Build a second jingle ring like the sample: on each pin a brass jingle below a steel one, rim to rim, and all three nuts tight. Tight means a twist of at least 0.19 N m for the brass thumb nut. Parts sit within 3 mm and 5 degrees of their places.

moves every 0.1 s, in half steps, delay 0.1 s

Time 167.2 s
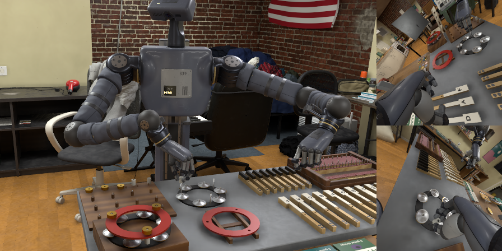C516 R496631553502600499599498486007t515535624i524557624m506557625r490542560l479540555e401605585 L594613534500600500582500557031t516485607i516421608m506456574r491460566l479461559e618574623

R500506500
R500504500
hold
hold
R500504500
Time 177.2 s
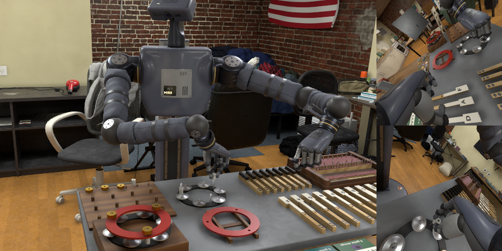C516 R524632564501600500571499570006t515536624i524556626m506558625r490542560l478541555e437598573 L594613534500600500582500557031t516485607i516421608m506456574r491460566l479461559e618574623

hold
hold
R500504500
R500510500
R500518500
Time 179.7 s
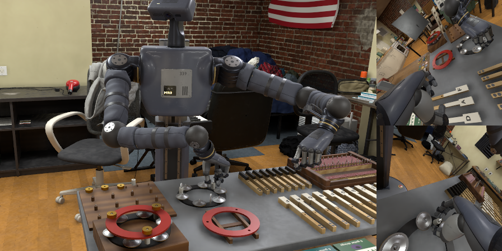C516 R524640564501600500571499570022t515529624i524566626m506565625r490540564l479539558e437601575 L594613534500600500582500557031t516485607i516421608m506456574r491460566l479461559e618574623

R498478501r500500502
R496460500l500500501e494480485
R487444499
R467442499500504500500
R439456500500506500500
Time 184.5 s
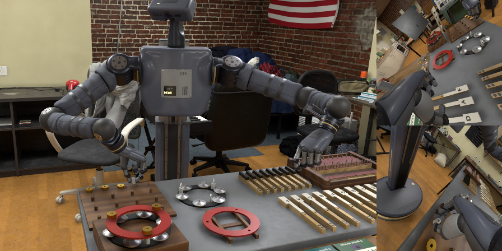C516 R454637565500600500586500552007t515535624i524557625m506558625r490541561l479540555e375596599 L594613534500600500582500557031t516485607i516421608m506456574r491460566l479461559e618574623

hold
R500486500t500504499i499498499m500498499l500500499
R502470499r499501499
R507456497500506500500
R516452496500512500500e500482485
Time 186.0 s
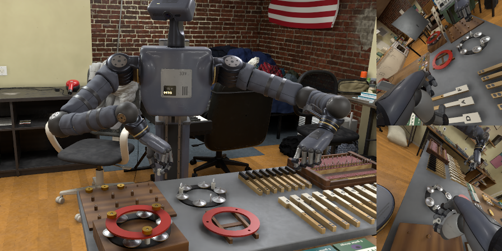C516 R479624554499600500600501494006t515535624i524556625m506558625r490542559l478540554e387597588 L594613534500600500582500557031t516485607i516421608m506456574r491460566l479461559e618574623

R553498478497536499500
R553502478498538501500
R553504476500538500500
R553506476499536498500
R552506478499536498500
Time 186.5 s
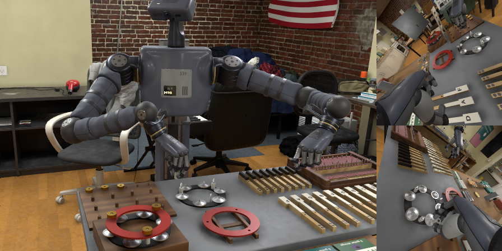C516 R495625546500600500590500457006t515535624i524556625m506558625r490542559l478540554e402602582 L594613534500600500582500557031t516485607i516421608m506456574r491460566l479461559e618574623

R552508478498538501500
R553508478498538501500
R553508476500536500500
R553506476500536500500
R552508478498536501500
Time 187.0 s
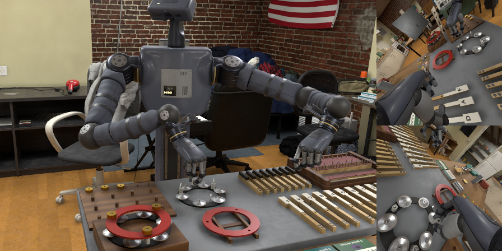C516 R508627540500600501572501431006t515535624i524556625m506558625r490542559l478540554e416605579 L594613534500600500582500557031t516485607i516421608m506456574r491460566l479461559e618574623

R548508480498534501500
R544508481498530501500
R533508486497522499500
R518506492499514498500
R507504497500508500500
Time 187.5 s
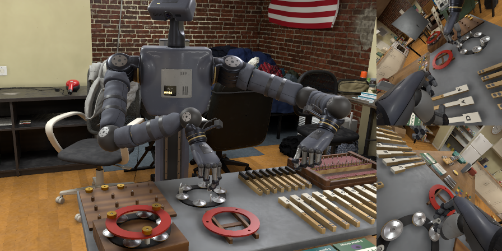C516 R520629535500600500551500414006t515535624i524556625m506558625r490542559l478540554e433606578 L594613534500600500582500557031t516485607i516421608m506456574r491460566l479461559e618574623

hold
hold
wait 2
R498502501
R500504500500498500500
R500506500
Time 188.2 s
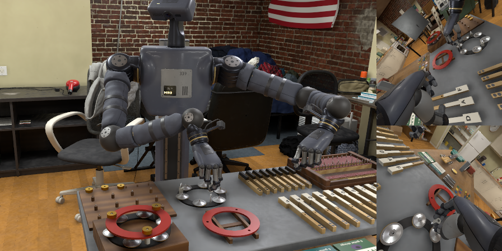C516 R520629535500600500549500413006t515535624i524556625m506558625r490542559l478540554e434606579 L594613534500600500582500557031t516485607i516421608m506456574r491460566l479461559e618574623

R500508500
R500510500
R500508500
R500506500
R500504500
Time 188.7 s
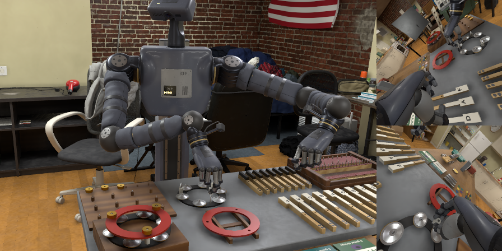C516 R520632535500600500550500413006t515535624i524556625m506558625r490542559l478540554e434607579 L594613534500600500582500557031t516485607i516421608m506456574r491460566l479461559e618574623

hold
hold
R500504500
R500510500
R500516500
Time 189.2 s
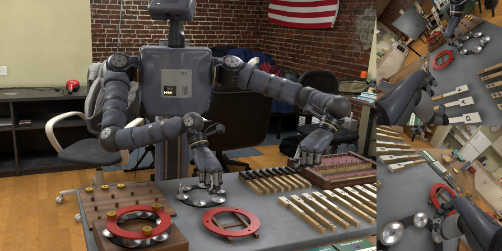C516 R520633535500600500550500413006t515535624i524556625m506558625r490542559l478540554e434607580 L594613534500600500582500557031t516485607i516421608m506456574r491460566l479461559e618574623

R498522501
R498526501
R500526500
R500518500
R500512500t501505499l500501499
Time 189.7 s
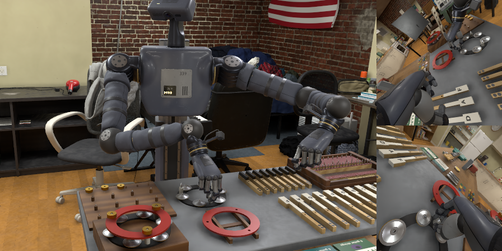C516 R520639535500600500550500413006t515535624i524556625m506558625r490542559l478540554e433609582 L594613534500600500582500557031t516485607i516421608m506456574r491460566l479461559e618574623

hold
hold
hold
Rt500502500i500499500m500499500
Rt499500500i500499500m500499500
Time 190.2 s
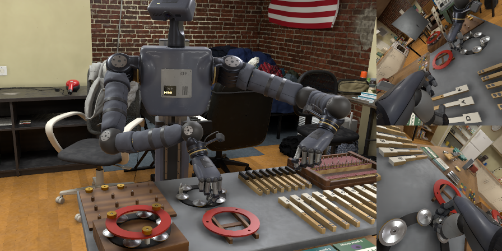C516 R520640535500600500550500413006t515536624i524556625m506558625r490542559l478541553e433610582 L594613534500600500582500557031t516485607i516421608m506456574r491460566l479461559e618574623

Rt500499500i500501500m500502500
Rt500497500i500503500m500503500
Rt500496500i500505500m500505500
Rt500492500i500509500m500508500r500500502l500500501
Rt500488500i500514500m500512500r500498503l500500502
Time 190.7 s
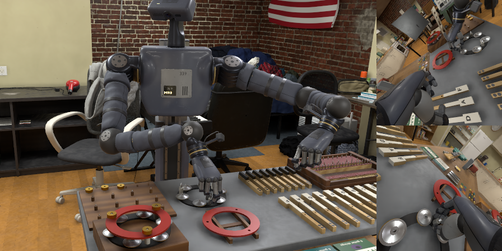C516 R520640535500600500550500413014t515532625i524560625m506562625r490542559l478541553e433610582 L594613534500600500582500557031t516485607i516421608m506456574r491460566l479461559e618574623

Rm500510500r500498504l500500503
Rl501498504
Rr500500502
Rt500499500r500500502l501499503
hold
R500492500r500500502
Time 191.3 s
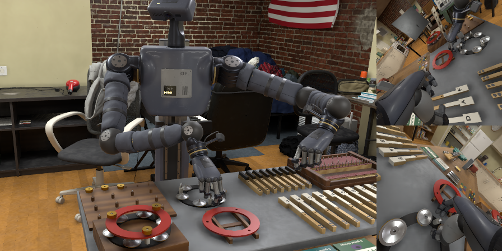C516 R520640535500600500550500413037t515521624i524573625m506573625r490540565l479539559e433610582 L594613534500600500582500557031t516485607i516421608m506456574r491460566l479461559e618574623

R500480500
R501462497500498500500
R502444488500496500500
R505446470500494500500e507464471
R507464445500488500500
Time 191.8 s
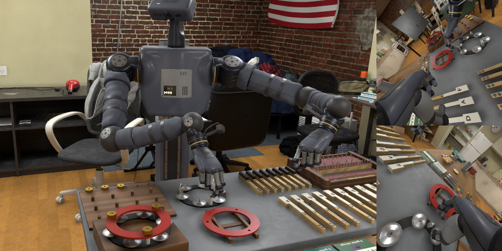C516 R521629532500600500552500415037t515521624i524573625m506573625r490540566l479539560e435605578 L594613534500600500582500557031t516485607i516421608m506456574r491460566l479461559e618574623

R507490430500484500500
R508514432500484500500
R506524448500488500500
R504524472
R502518490
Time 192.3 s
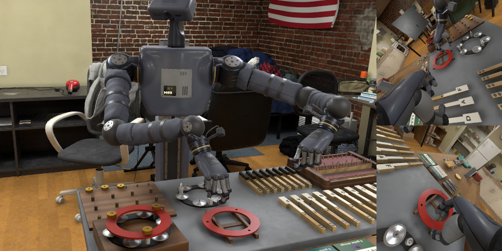C516 R523631517499600501561501421037t515521624i524573625m506573625r490540566l479539560e438599574 L594613534500600500582500557031t516485607i516421608m506456574r491460566l479461559e618574623

hold
R500502500
hold
hold
R498504501
R498510501500498500500
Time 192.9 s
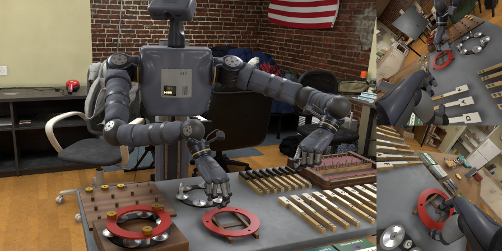C516 R523633516500600500561500421037t515521624i524573625m506573625r490540566l479539560e439599574 L594613534500600500582500557031t516485607i516421608m506456574r491460566l479461559e618574623

R498518501
R498524501
R500526500499500498500
R500524500
R498518501
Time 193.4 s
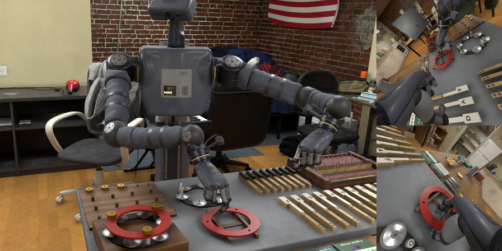C516 R523638517500600500562500422037t515521624i524573625m506573625r490540566l479539560e438601575 L594613534500600500582500557031t516485607i516421608m506456574r491460566l479461559e618574623

R498510501
R500504500
R500502500
hold
hold
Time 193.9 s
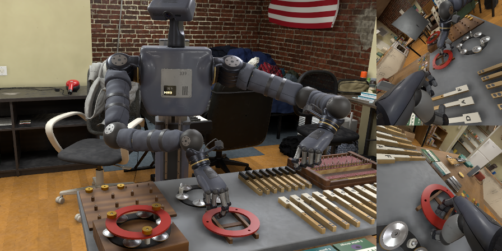C516 R523641517500600500562500422037t515521624i524573625m506573625r490540566l479539560e438602576 L594613534500600500582500557031t516485607i516421608m506456574r491460566l479461559e618574623

Rt500505500i499496500m500496500
Rt500512500i499488500m500488500
R500498500t500512500i500488500
Rt500503499i500499499m500499499
Rt501514495i499496498m500496497r500501498l500500498
Rt502524491i498491496m499491495r500500497
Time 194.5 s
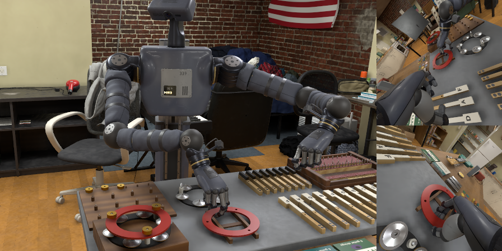C516 R523641517500600500562500422023t515528624i524567625m506567625r490540566l479539559e438602576 L594613534500600500582500557031t516485607i516421608m506456574r491460566l479461559e618574623

Rt503527490i498487496m499488495r500500497l501500497
R500496500i498486496m499487495r500500497
R500492500t503526490i498485496m500486495r500500497l501501498
R500486500t503527490r500500497l500500498
R498482501t503528489i499485495r500500497l500500498
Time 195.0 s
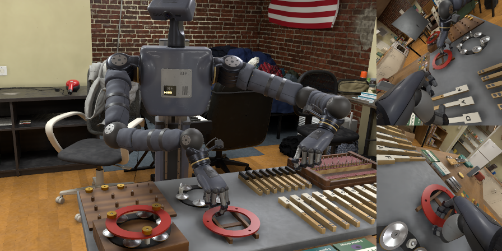C516 R523639517500600500562500422021t515530624i523566625m507566625r490540561l479540555e438602576 L594613534500600500582500557031t516485607i516421608m506456574r491460566l479461559e618574623

R498476501t503529489m499486494l500500498
R500472500t503530487i498484494m499484493r500501497l500501498
R500480500t504534485i498482494m498482492l500501498
Rl500501498
Rr500501499
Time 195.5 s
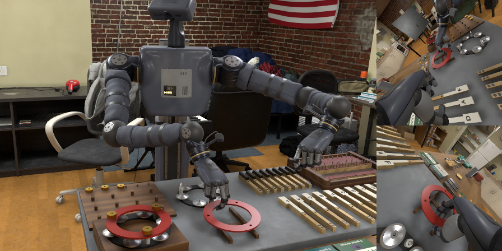C516 R523635517500600500562500422021t515530624i524566625m505566625r490541557l478541552e438600575 L594613534500600500582500557031t516485607i516421608m506456574r491460566l479461559e618574623

Ri497482493l500501499
R501496502
R501486502r499501499
R500476504
R494466516500502500500
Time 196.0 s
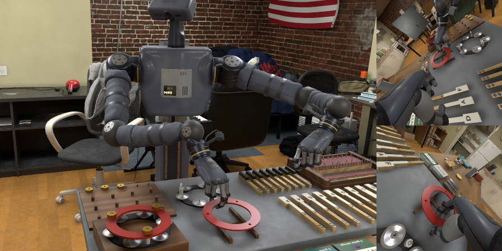C516 R523632517500600500562500422021t515530624i523566625m505566625r490542556l478542551e438600574 L594613534500600500582500557031t516485607i516421608m506456574r491460566l479461559e618574623

R490460532500506500500
R483466557497512499500e474510505
R478478577500516500500
R474486589500518500500
R474492593500518500500
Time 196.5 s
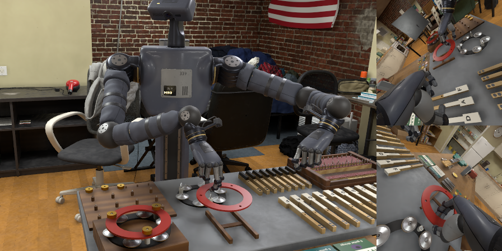C516 R519625531500600500554500416021t515530624i523566625m505566625r490542556l478542551e433602575 L594613534500600500582500557031t516485607i516421608m506456574r491460566l479461559e618574623

R473500596497520499500
R473508596496520500500
R472514594495518498500
R475518591493518499500e486534534
R479524578494516500500
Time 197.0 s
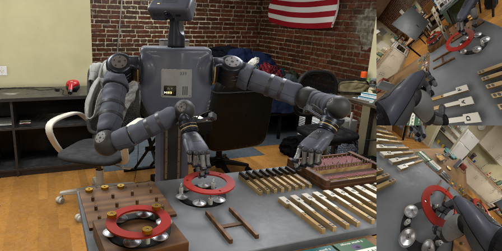C516 R511627559502600494536494407021t515530624i523566625m505566625r490542556l478542551e427614586 L594613534500600500582500557031t516485607i516421608m506456574r491460566l479461559e618574623

R484526559496512500500
R491524534
R496518517500502500500
R499510507
hold
